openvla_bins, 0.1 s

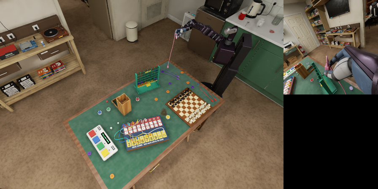R 344 -570 1575, -40 92 -4, -89 -37 27, 2, tips 13 29 104, 14 50 105, 5 38 55, -8 36 48, -18 35 44. Base. Camera 1472, 0 -59 -81

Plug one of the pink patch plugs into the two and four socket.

128 128 128 128 128 128 0 128 128 128 128 128 128 128 128 128 128 128 128 128 128 128 128 128 128
